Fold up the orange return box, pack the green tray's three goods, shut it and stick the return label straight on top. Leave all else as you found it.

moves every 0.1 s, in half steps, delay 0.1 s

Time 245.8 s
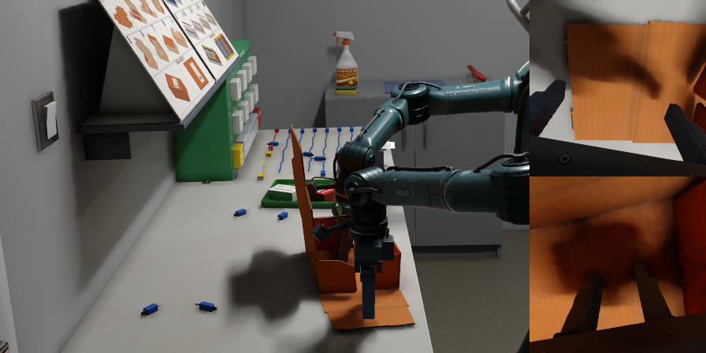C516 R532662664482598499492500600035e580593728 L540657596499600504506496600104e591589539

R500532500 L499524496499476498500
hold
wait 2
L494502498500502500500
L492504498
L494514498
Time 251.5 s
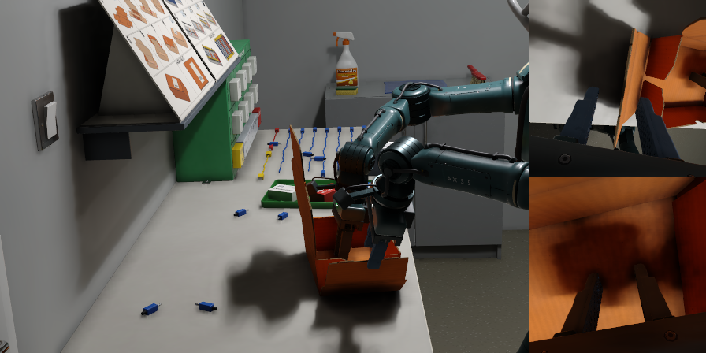C516 R532662664482598499492500600035e580594728 L541632592481589541501458591040e614588524

L492536537523504500500e494502500
L488506575527506501528
L487492588529506502500
L489494588529504502518
L487500586527504501500
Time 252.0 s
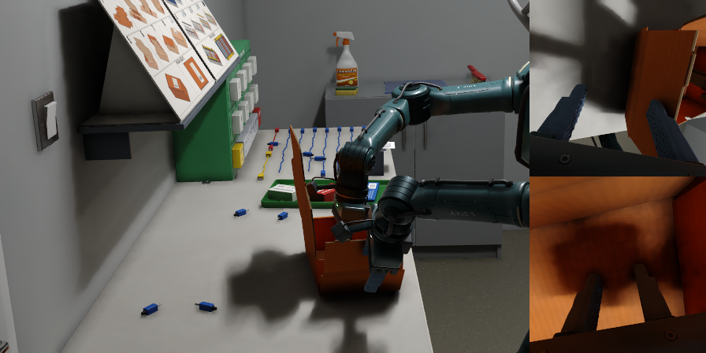C516 R532662664482598499492500600035e580594728 L540641599482577562505438578069e613590525

L490510584520504501491
L491516578
L493518571492500498484
L496518559476496498500e445484535
L496518545466494497494e444470537
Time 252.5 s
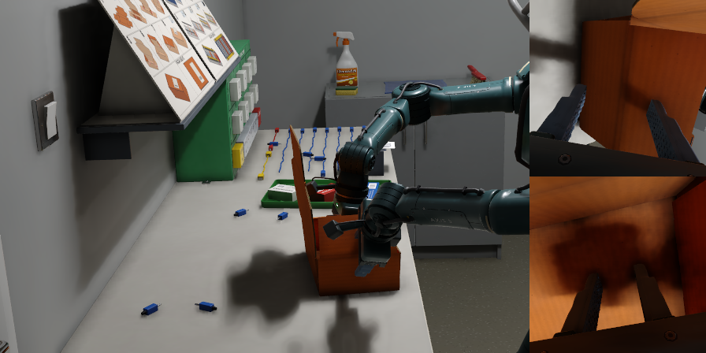C516 R532662664482598499492500600035e580594728 L539642620483568571508429570060e602594531

L497518532464494496500
L496522522461492498500
L495524511461492500500
L495524503462492502500
L492528500463492507500
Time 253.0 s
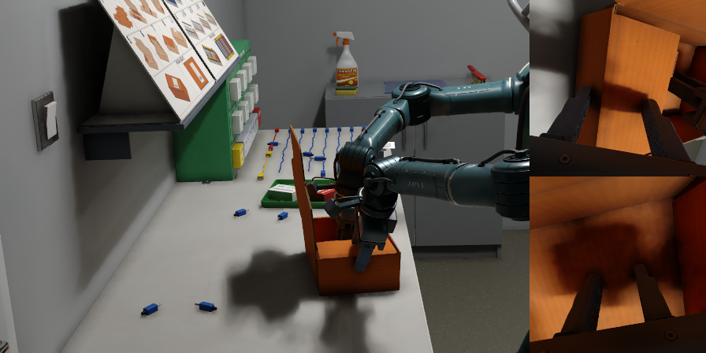C516 R532662664482598499492500600035e580594728 L539646628480587545502455589054e589587541

L488528497464492511491
L487528494465492513500
L489526493465490515485
L489530493465488513500
L491534494466488510500
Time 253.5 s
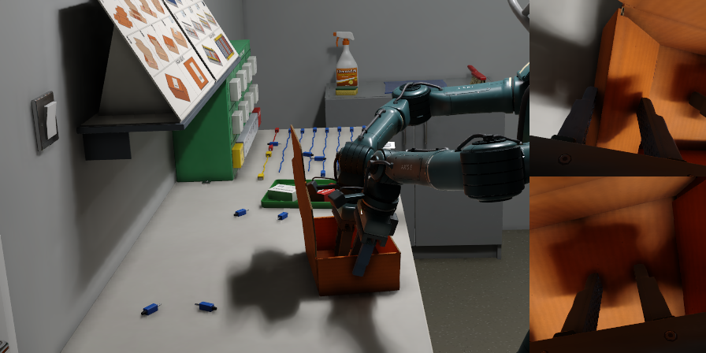C516 R532662664482598499492500600035e580594728 L537652627469594513497486599040e580584551

L492542490465488505500e465498561
L497536487472490503500
L498520491
L498512493498498499490
L495506495502500499500
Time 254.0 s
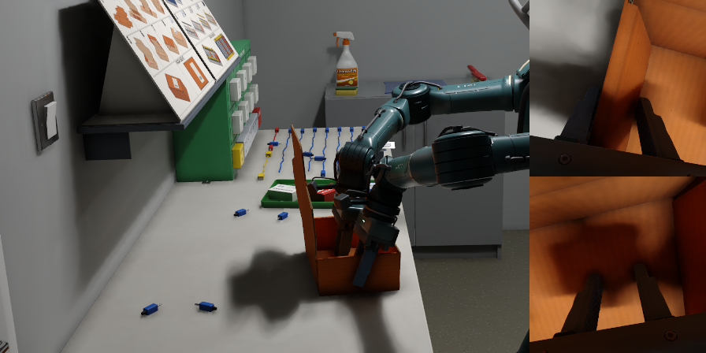C516 R532662664482598499492500600035e580593728 L537658625463592487489509599039e573583563

L496504493504502499482
L496504491
L495504495504502499490
L495500495509504498490
L495496497511506499490
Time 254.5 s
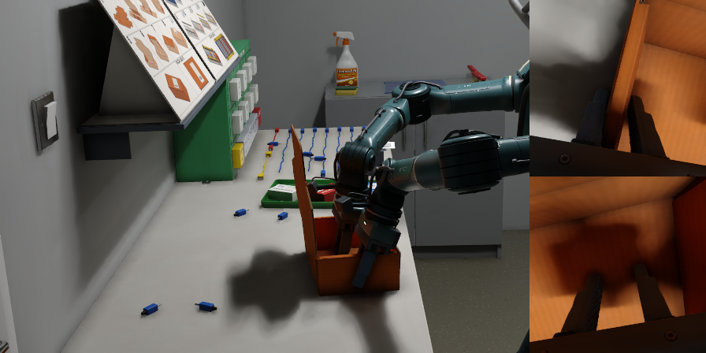C516 R532662664482598499492500600035e580593728 L537658623462592493490504599021e575584559

L494492498511506499492
L496488501506504500494
L495488503500500500495
L497486503498500499495
L497486505502500501495
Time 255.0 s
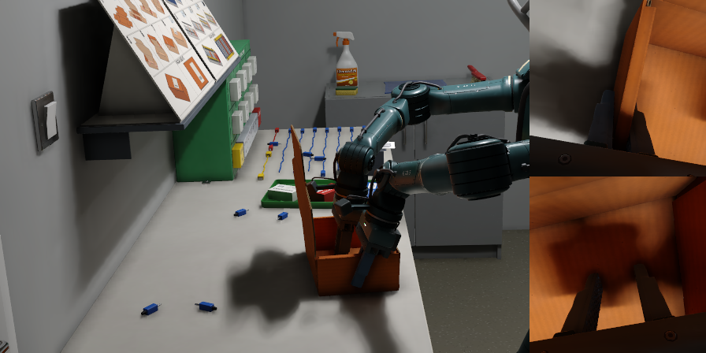C516 R532662664482598499492500600035e580593728 L536658623463593498493499600009e578584555

hold
hold
L492496500495500509510
L485500496485502519508
L486506490478502521500
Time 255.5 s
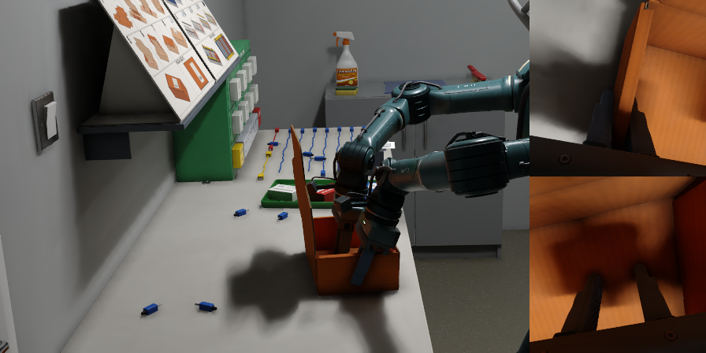C516 R532662664482598498492500600034e580593728 L536657623460592496493502600015e577583556

L486506490476502520503
L487506488474502520500e482492537
L488508491474502518500e482496543
Re501514498 L491518494482500514497
L494530492490500508500
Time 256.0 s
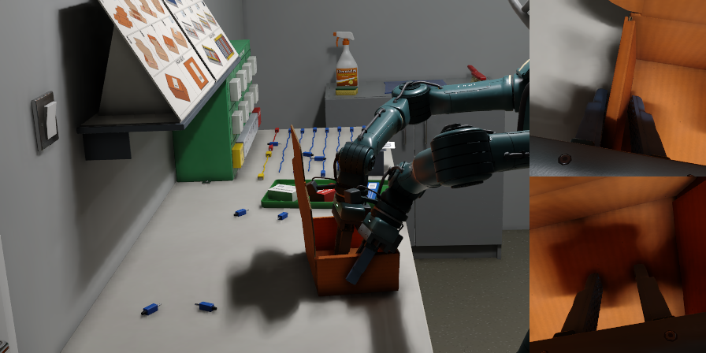C516 R532662664481598499492500600034e580594728 L533656622444580480494520598024e573582564

L496542493
L498550493
L498550493
L498548493
hold
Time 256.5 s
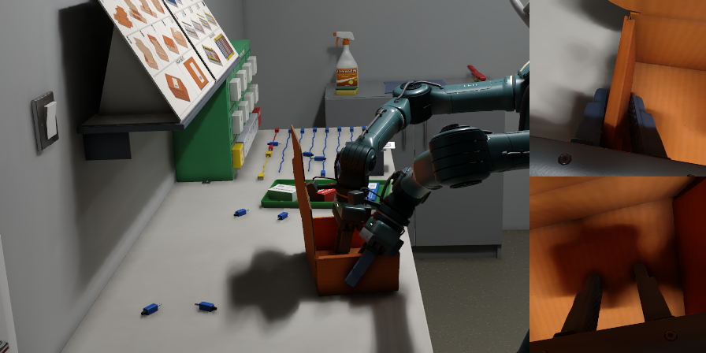C516 R532662664481598499492500600034e580593728 L533657621441578479494522597024e572583565

L496546493494498500510
hold
hold
L495542495
L495538495497498505500
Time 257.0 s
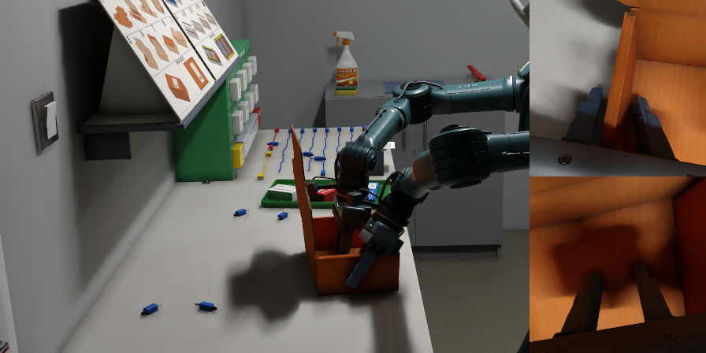C516 R532662664481598499492500600034e580593728 L533658621443579479495523597034e572583565

L495520497499498502500
L496502499504496499500
L498492499512496495500
L499490502519496491503
L505490503525496486500
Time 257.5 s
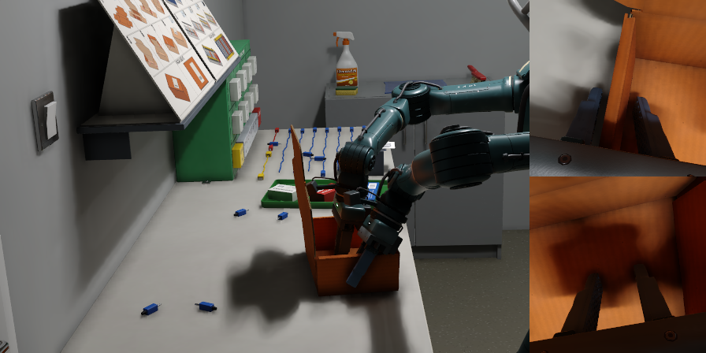C516 R532662664482598499492500600034e580593728 L533657622446582482494518598034e573583563

L505494503525498484500
L501498502515498490500
hold
hold
hold
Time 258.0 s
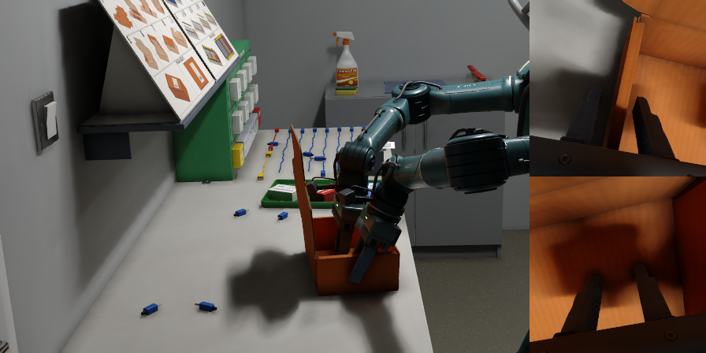C516 R532662664482598499492500600034e580593728 L535655622455589494493503600037e577582556

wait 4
L498506499
hold
hold
hold
L494514500503500503494
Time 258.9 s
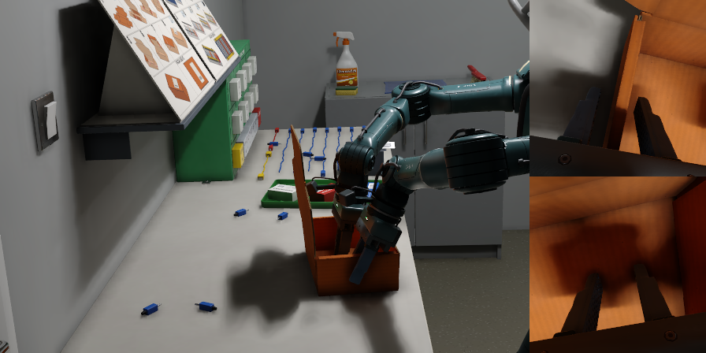C516 R532662664482598499492500600034e580593728 L535655622455589494493504600037e577583556

L494524500507500506500
L496522501507502506494
L496508501503502503494
L496502501500500500500
L498502501500500500494
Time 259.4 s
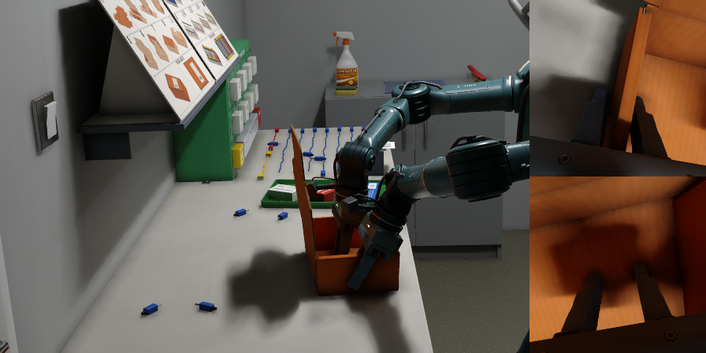C516 R532662664482598499492500600034e580593728 L535658622451587497494500600025e578585555

hold
L498504499501500498494
hold
L496504499500500500495
hold
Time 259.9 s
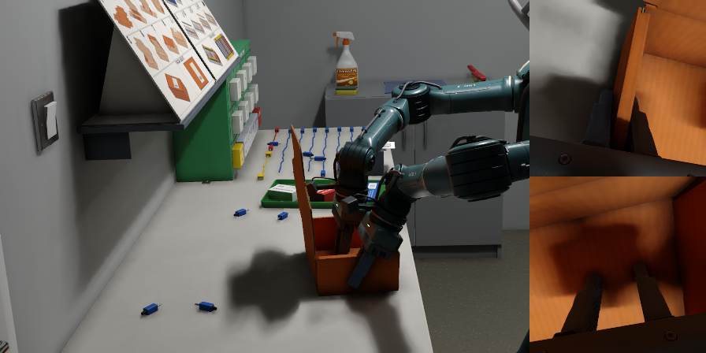C516 R532662664482598499492500600034e580593728 L535658623452588497494500600013e578585555

L496504501500500500497
hold
hold
L496514501498498501500
L494524500
L492536500498498501500
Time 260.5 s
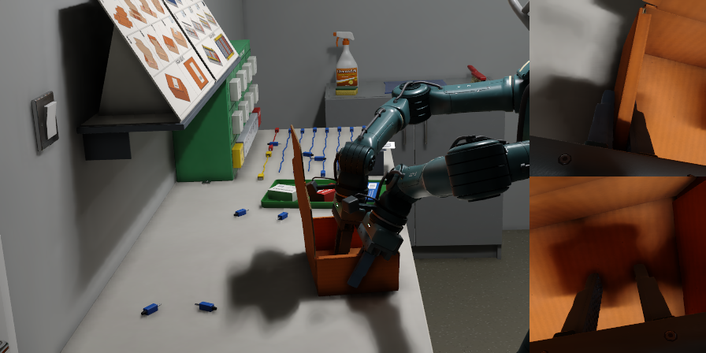C516 R532662664481598499492500600034e580593728 L534658622450587496493501600009e577585555

L490546499498498499504e490518514
L490550499e492516514
L488554499
L486554498
L486552498498498501512
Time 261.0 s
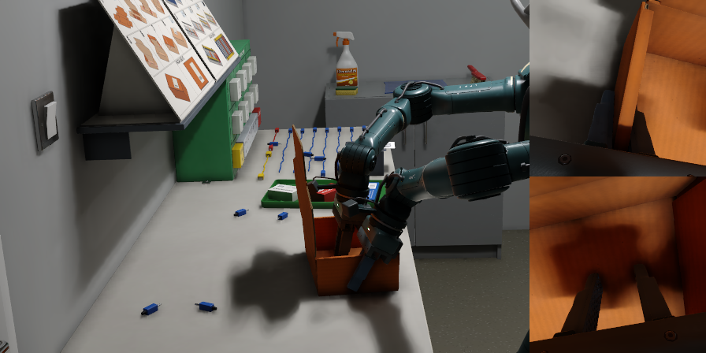C516 R532662664480598499492500600034e580594728 L534660622451587496493501600010e577586556

R492508500501500498500 L492508500501500498500
hold
hold
hold
L498508499499498504494
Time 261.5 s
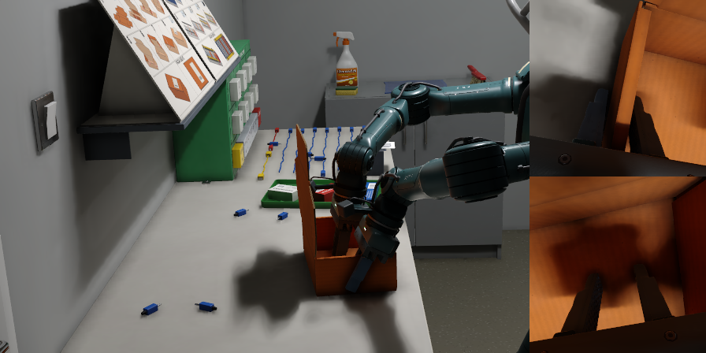C516 R530662664481598499493500600034e580594728 L533660623453588497494500600022e577586556

hold
L501508498498500501494
L501508498498500501494
R502484501 L501488496500500500514
R506442502 L503448497501500498500
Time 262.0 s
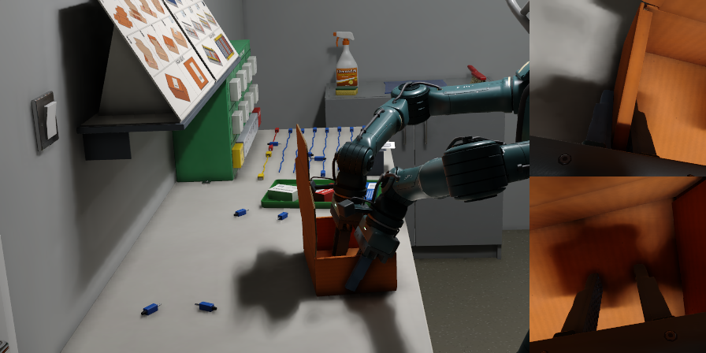C516 R531662664481598499492500600035e580593728 L533660622453588496493501600011e577585556

R506400502 L504414493502502494525e515454483
R510386503 L510404492502508484500e520446479
R516402517501496498505 L509424490504516485500
R527428545501486496500 L503454488506528493500
R538456573503478497505e531470577 L497476487510534503500
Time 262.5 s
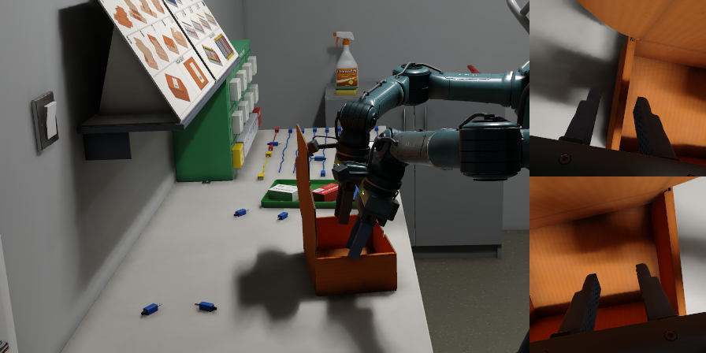C516 R533639666482598498490500600040e580583731 L535641620461592502501498600035e581576551

R546484591503472497500 L497486487511536507500
R549502596503470495504 L495490486510536509500
R549506602503470495500 L495492486510536509500
R550506600503470495504 L497492487510536509497
R550506600503470495500e567500580 L500492485510536509497
